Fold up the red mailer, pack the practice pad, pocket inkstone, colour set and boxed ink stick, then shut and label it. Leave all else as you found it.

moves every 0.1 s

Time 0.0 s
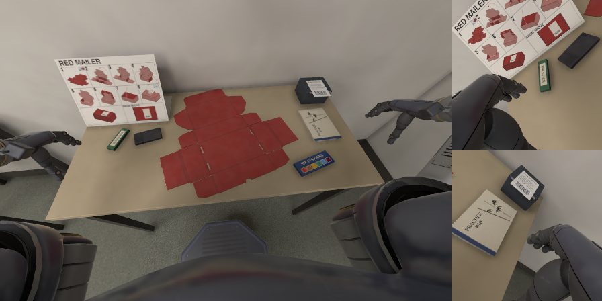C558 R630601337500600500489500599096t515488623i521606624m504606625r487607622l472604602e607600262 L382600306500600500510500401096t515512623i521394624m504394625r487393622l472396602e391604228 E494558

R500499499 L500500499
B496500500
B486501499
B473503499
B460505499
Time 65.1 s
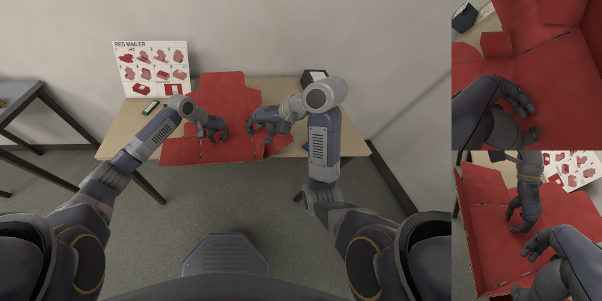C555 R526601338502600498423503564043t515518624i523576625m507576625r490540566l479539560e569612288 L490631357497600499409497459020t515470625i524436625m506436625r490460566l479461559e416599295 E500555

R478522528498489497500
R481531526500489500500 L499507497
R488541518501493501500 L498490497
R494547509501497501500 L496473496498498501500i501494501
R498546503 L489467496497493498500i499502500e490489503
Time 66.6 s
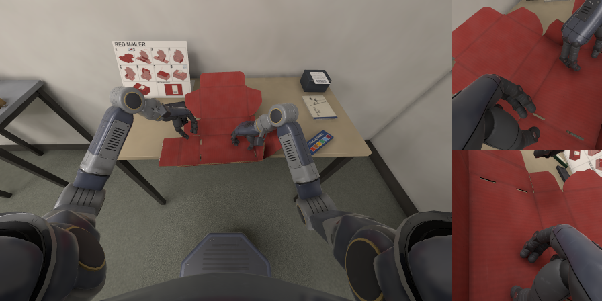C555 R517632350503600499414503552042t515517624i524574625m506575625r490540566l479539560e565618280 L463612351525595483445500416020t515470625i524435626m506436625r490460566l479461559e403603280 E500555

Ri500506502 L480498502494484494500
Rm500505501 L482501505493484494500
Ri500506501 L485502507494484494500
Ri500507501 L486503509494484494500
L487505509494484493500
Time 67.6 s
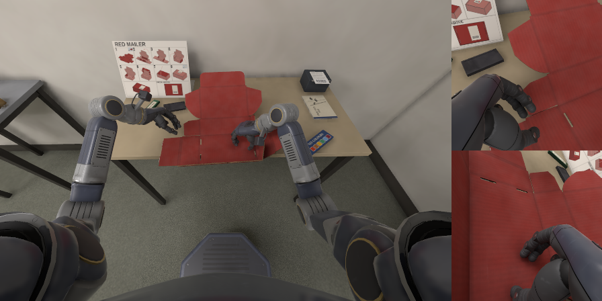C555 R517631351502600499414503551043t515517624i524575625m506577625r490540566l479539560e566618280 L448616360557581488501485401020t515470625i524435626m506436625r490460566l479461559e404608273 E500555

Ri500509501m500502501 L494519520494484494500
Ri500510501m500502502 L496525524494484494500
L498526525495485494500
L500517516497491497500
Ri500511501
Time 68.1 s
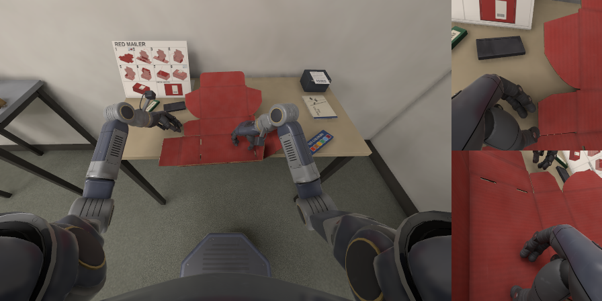C555 R517631350503600499414503551043t515517624i524574625m506577625r490540566l479539560e565618280 L446627371567574496524474406020t515470625i524435626m506436625r490460566l479461559e408610275 E500555

L500500501500499500500
Ri500512501m500502502
Lt500504500i500497500m500496501
Rm500501502 Lt500512500i500488500m500488501
Ri500512501 Lt500520500i500481499m500480500
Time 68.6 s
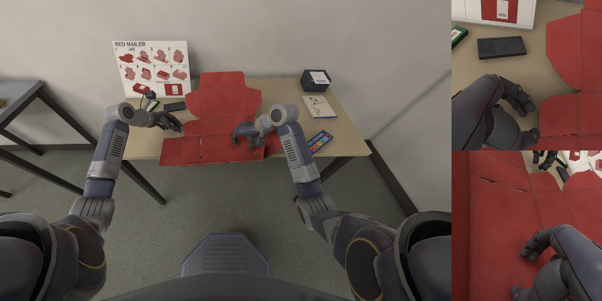C555 R517631351503600499414503551044t515517624i524575625m506577625r490540566l479539560e565618280 L446627371567574497525474407023t515472625i524434626m506434625r490460566l479461559e408610275 E500555

Ri500512501
hold
Li500497500
hold
hold
L502500500500500499500
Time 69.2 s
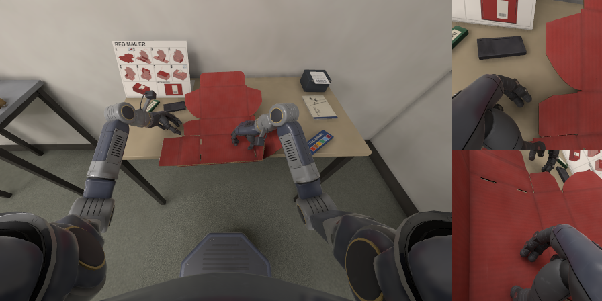C555 R517631351503600499414503551044t515517624i524576626m506577626r490540566l479539560e565618280 L446627371567574497524474407060t515491625i524416625m506415625r490460566l479461559e408610275 E500555

L510501501499499493500
Ri500512500m500501501 L518502501497498486500
L520501498498499486500
L517497494501501489500
L512491486507504496500e504510484
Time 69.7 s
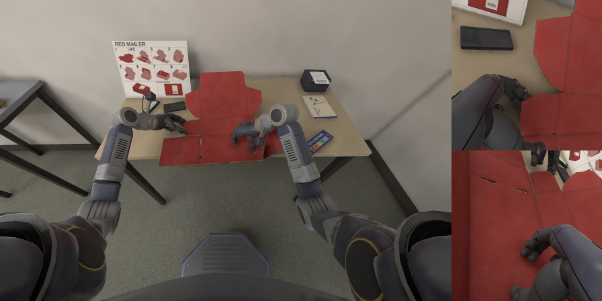C555 R517631351503600499414503551045t515517624i524578625m506577625r490540566l479539560e565618280 L455626370580560496520468407061t515491625i524415625m506415625r490460566l479461559e412614274 E500555

R501511498 L507486479513507503500e503511478
Ri500509501m499501501 L508486478515508506500e505511478
L512490481515508506500
L516494485514509506500i500502500
Ri500508501m500500501 L519498489514510507500
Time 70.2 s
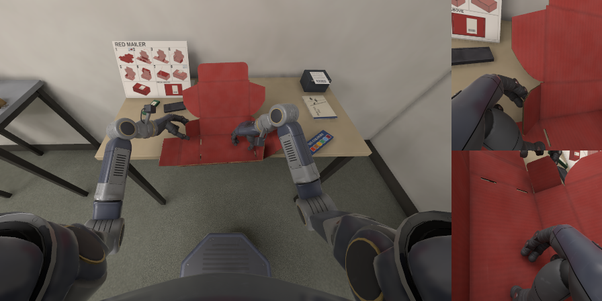C555 R517631350503600499414503551045t515517624i523578625m506577625r490540566l479539560e566618280 L460620360575566502508494400061t515491625i524414625m506415625r490460566l479461559e415620263 E500555

L522501493513510509500i500503500
L525504496512510510500
Ri501507501 L528508500510511510500
L528511504508510510500
L526515506506507509500
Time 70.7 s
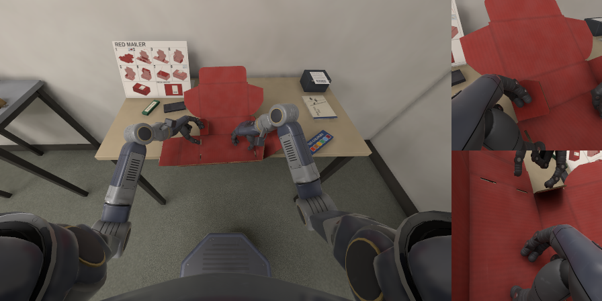C555 R517631351502600499414502551045t515517624i524578626m506577625r490540566l479539560e565618280 L473624359562578504488515402060t515491625i523417625m506415625r490460566l479461559e418621263 E500555

Ri501506501 L522516507504505507500i500500501
L514511504
L502503501i500499500
L487490496498497495500
Ri500505501 L475480493496494491500e494501490
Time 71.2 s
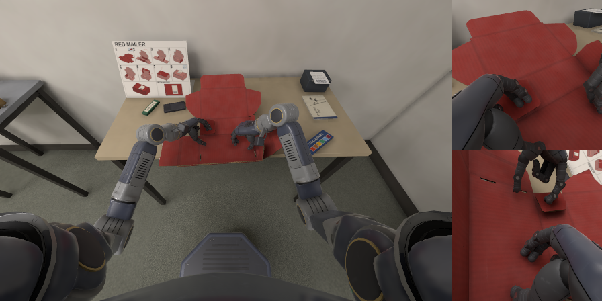C555 R517631351502600499414502551045t515517624i524578626m506577626r490540566l479539560e565618280 L476626360559580504484517403060t515491625i524416626m506416625r490460566l479461559e419621264 E500555

L468481493493492490500m500500501
L466486495492491490500
L462490494492491491500
Ri501505500 L461492492492493493500
Ri501504500 L475495494m500500499
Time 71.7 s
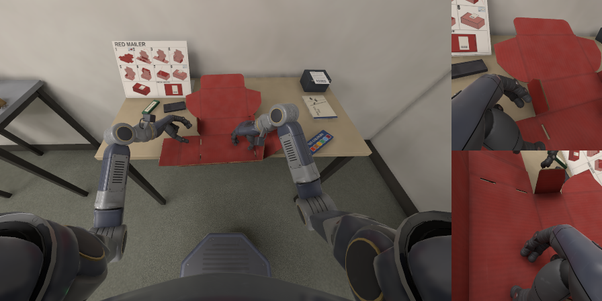C555 R517631351502600499414502551045t515517624i524577626m506576626r490540566l479539560e565618280 L457618356572570505502505400060t515491625i524416625m506416626r490460566l479461559e417621259 E500555

L492498498498499499500
L500500500
hold
hold
Ri500503501
L502500500
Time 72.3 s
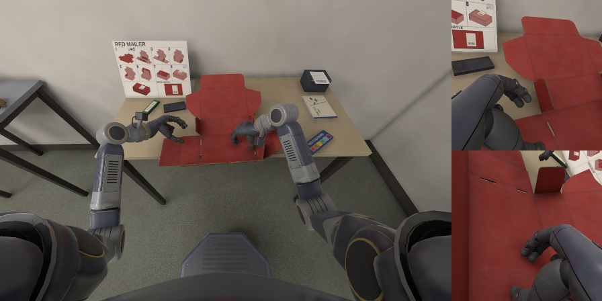C555 R517631351502600499414502552044t515517624i524577625m506576625r490540566l479539560e565618280 L455618356572569504503503400060t515491625i524416625m506416625r490460566l479461559e416621259 E500555

hold
hold
hold
L497496493503505505500
Ri501503501 L494492484506511511500
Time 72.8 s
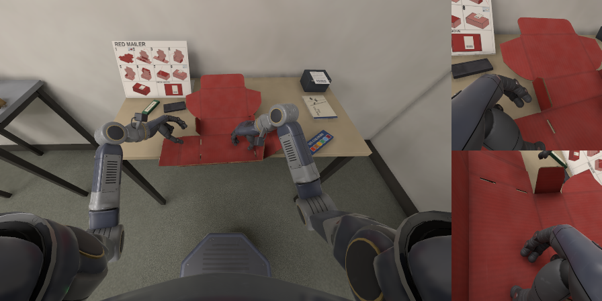C555 R517631351502600499414502552044t515517624i524577625m506576625r490540566l479539560e565618280 L454617353569573503497506400060t515491625i524416625m506416625r490460566l479461559e416621259 E500555

Ri501502501m500502500 L492490481507513513500
L492490481507512513500e488495496
L492491480508512513500
Ri500502501 L493493479507513512500
Rm500501501 L493495478507513512500
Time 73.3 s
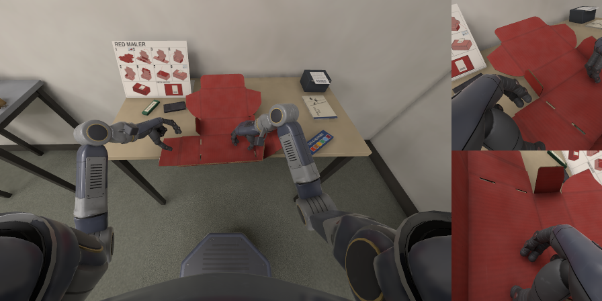C555 R517631351502600499414502552045t515517624i524577625m506577625r490540566l479539560e565618280 L449613342550587500471516406060t515491625i524416625m506416625r490460566l479461559e411619256 E500555

L494498476507513513500
Ri500501501m500500501 L494501473507512513500
L494503472507512513500
L495506470507513512500
L496508468507513512500e511507480
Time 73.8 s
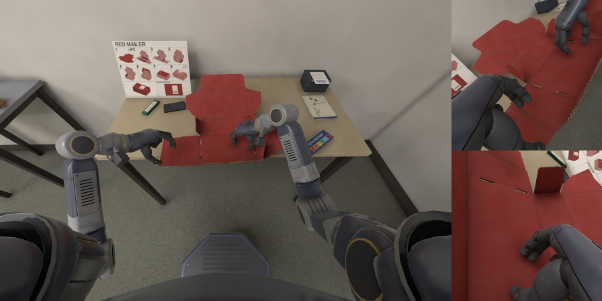C555 R517631351502600499414502552044t515517624i524577626m506576625r490540566l479539560e566618280 L445615327528596505446520418060t515491625i524416625m506416625r490460566l479461559e413621249 E500555

L497510467506512512500
L498513467506511511500
L501517470504508508500
Ri499501500 L505519473502505506500
L508520476502504505500
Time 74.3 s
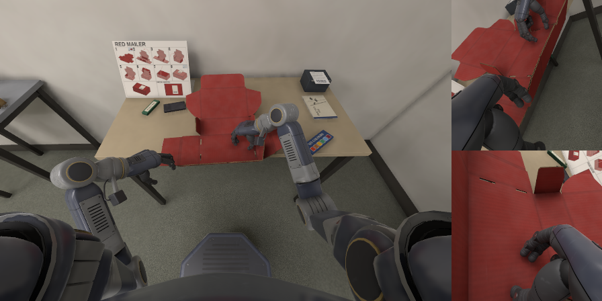C555 R517631351502600499414502552044t515517624i524577625m506577625r490540566l479539560e566618280 L445623311513599511432517429060t515491625i524416625m506416625r490460566l479461559e434628238 E500555

L514521481502503503500e589501508
L519522486501502502500e585491507
Rm501500500 L517518489499502501500
L507508494
hold
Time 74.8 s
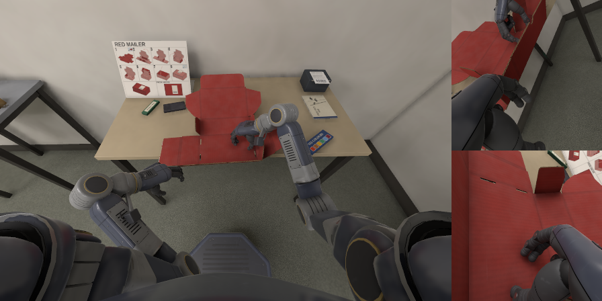C555 R517631351502600499414502552045t515517624i524577625m506577625r490540566l479539560e565618280 L450631305512599512429517431060t515491625i524416625m506416625r490460566l479461559e469625240 E500555

hold
Ri500500501
hold
Rm500500501 L500498504499500501500t500506500i500493500m500494500
L498493516499499501500t500514500i500485500m500485500e459509495
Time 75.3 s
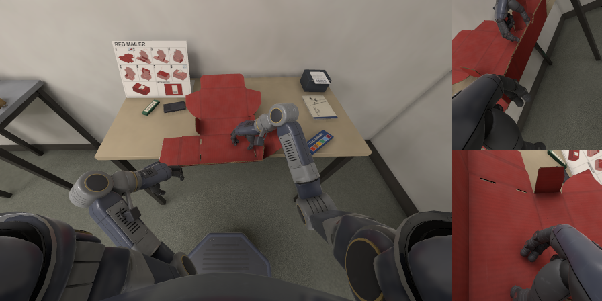C555 R517631351502600499414502552045t515517624i524577625m507577625r490540566l479539560e565618280 L450630307511599511429515431066t515494625i524412626m506412625r490460566l479461559e466626240 E500555

Ri500499501 L498488526499498502500t500520498i500480499m500479500
L502486530498498502500m500482500
L508488529498498502500m500487499
L516490527498497502500m500491499
L522491524498496502500m499494499
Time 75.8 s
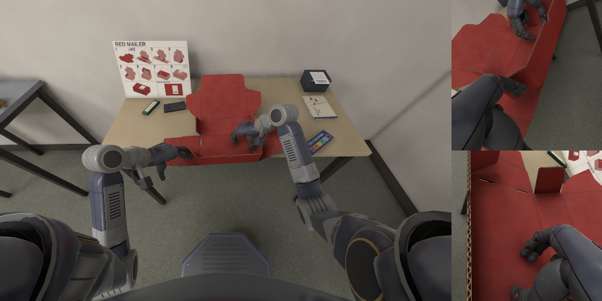C555 R517631351502600499414502552044t515517624i524576626m507576625r490540566l479539560e566618280 L455624322506600506431509428096t515512623i524395624m507391625r490460566l479461559e428627244 E500555

L528493517498495502500
Rm500501501 L531496509498494502500m499498499
L531500501497494502500i500497499m500502500
L530502495497494502500i501496499m500505501
Rm499502500 L526505491498495502500
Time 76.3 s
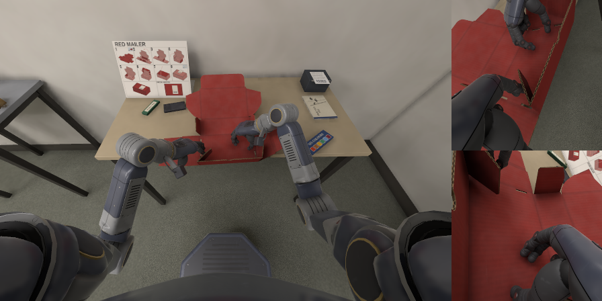C555 R517631351502600499414502552044t515517624i524576626m507576625r490540566l479539560e565618280 L470624323501600501439502421096t515512623i523395624m506392625r490460566l479461559e421624255 E500555

L521506490499496502500i502497499
L511503494499498501500
L497499500500501500500
L476495507502505498500e490498495
L459492509504508497500i500501500
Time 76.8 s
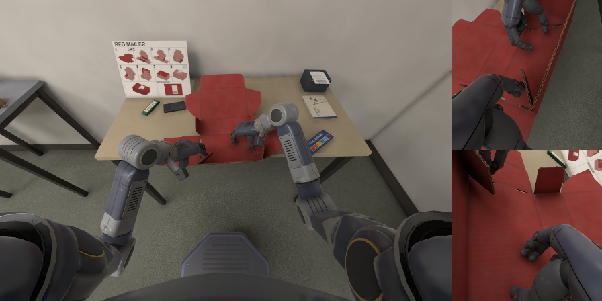C555 R517631351502600499414502552045t515517624i524577626m506577625r490540566l479539560e565618280 L467623323502600503438503422096t515512623i524392623m506393626r490460566l479461559e422624254 E500555

Rm501501500 L450493501504507497500
L452497491504505497500i499501501
L463503485505500495500
Rm500500501 L476508484507496494500
L486510486509495494500
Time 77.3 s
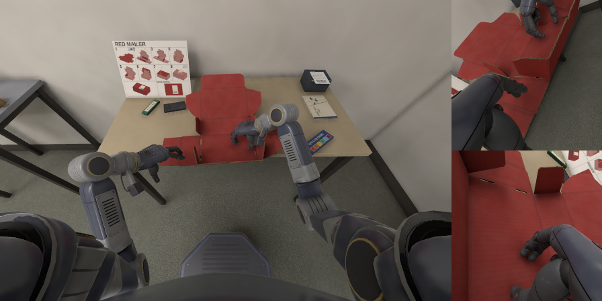C555 R517631351502600499414502552045t515517624i524576626m506577625r490540566l479539560e566618280 L447624318511598514437518424096t515512623i523395625m506393626r490460566l479461559e435628240 E500555

L493511488509494494500
Rm500499500 L495513487510493493500i500499500e587488505
L494515484511493492500e574481506
L493518482511493491500e557480505
Ri500499500m500498500 L493520484512492491500e540482503
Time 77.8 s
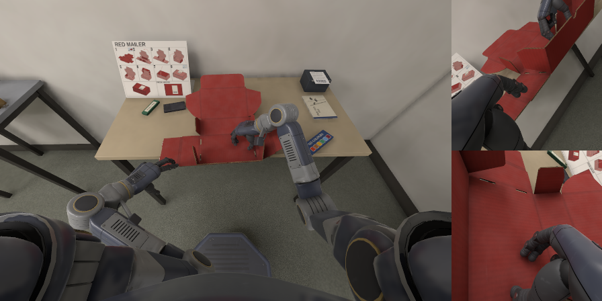C555 R517631351502600499414502552045t515517624i524576626m507577625r490540566l479539560e565618280 L444632311523590537453544423096t515512623i523394624m506393626r490460566l479461559e478622242 E500555

L494524487512492491500e528485499
L495529493512491491500e518489495
L495536499512491491500e509494491
L496543503512492491500
L498535504509494493500
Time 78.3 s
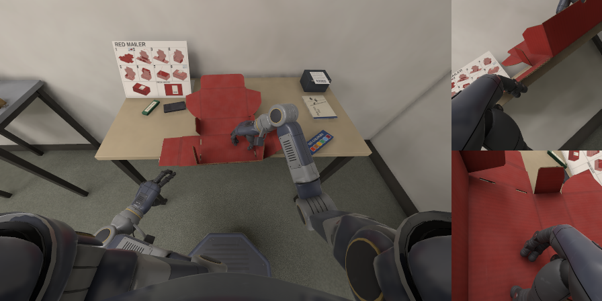C555 R517631351502600499414502552044t515517624i524576625m507577625r490540566l479539560e565618280 L442650311530574560475567431096t515512623i523394624m506393626r490460566l479461559e486617240 E500555

L499517502504497497500
Rm499498501
L500500500500500500500
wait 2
Ri500500501m500497501
hold
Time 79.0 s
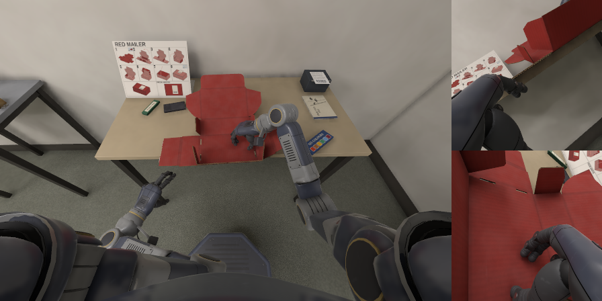C555 R517631351502600500414502552044t515517624i523576626m506577626r490540566l479539560e565618280 L441652311531572563477569432096t515512623i523394624m506393626r490460566l479461559e486618241 E500555

hold
hold
hold
hold
Ri500501500m500497500
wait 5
Rm500497500
hold
hold
hold
hold
L500501502
Ri500501501 L499503505
L498504507
L498503509
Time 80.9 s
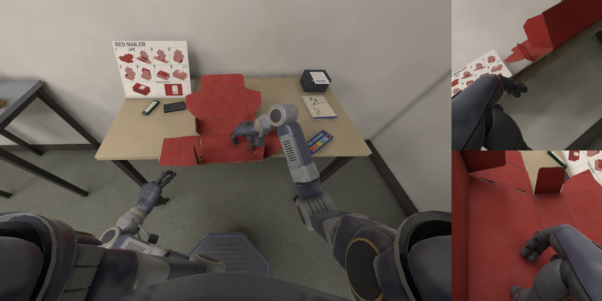C555 R517631351502600499414502552044t515517624i524576625m506575625r490540566l479539560e565618280 L441653313531572562477569432096t515512623i523394624m506393626r490460566l479461559e485618241 E500555

L499500515
L499495520499500500500
Rm500501500 L499482516498502499500
L499470509497504498500
L503462504496505498500
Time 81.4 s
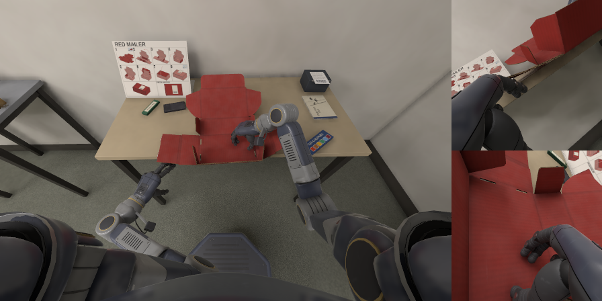C555 R517631351502600499414502552044t515517624i524577625m506575625r490540566l479539560e565618280 L440646320534573559475568431096t515512623i523394624m506394626r490460566l479461559e480621239 E500555

Rm500501500 L507460503495506497500m500500499e491505499
Rm500502500 L513460503495507497500m500499499e490505500
L518462503495508498500
L522465504494510501500
Ri501499500 L525469506493512504500
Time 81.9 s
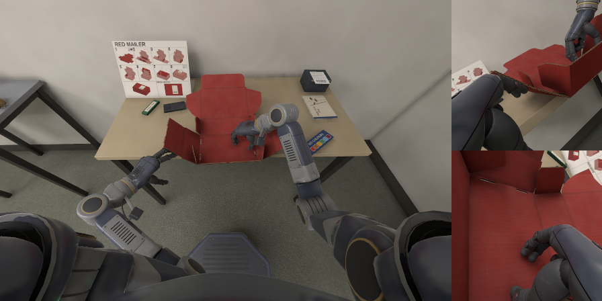C555 R517631351502600499414502552044t515517624i524577625m506576625r490540566l479539560e565618280 L448625321543578546467561428096t515512623i523396625m506394625r490460566l479461559e472624237 E500555

L528475507492514506500i501498499
L530481508492514507500i501497499
Ri500499501 L531488508493513508500i502497499
Ri500499501m500501501 L529493507494511507500i502496499
L519497505497506504500
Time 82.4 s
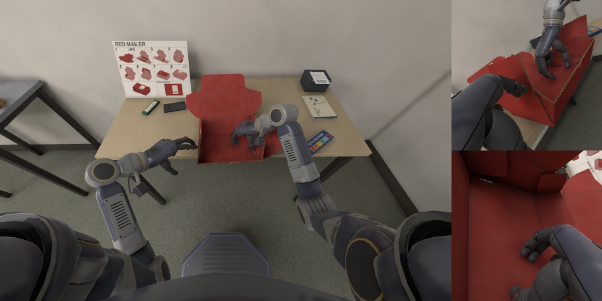C555 R517631351502600499415502552044t515517624i524577625m506576625r490540566l479539560e565618280 L462617324540588526444546431096t515512623i523395625m506393625r490460566l479461559e447629239 E500555

Ri500499501 L505500501500501501500
Ri500499501 L489503496503495496500
L475506492506490493500
Rm500502501 L468510488507488492500
L467515485507488492500e551489501
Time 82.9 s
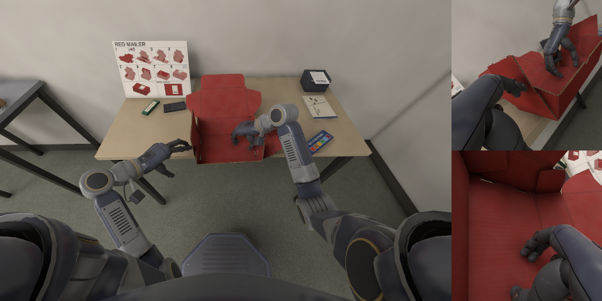C555 R517631351502600499415502552044t515517624i524577625m506576625r490540566l479539560e565618280 L456619322543584534453553429096t515512623i524392624m506393625r490460566l479461559e460627237 E500555

Ri500498501 L466520480508487493500e547487507
L468521478507487494500i500501500e535489509
L480514485504492497500e517494506
Li499501500e504498503
L499501500500500500500
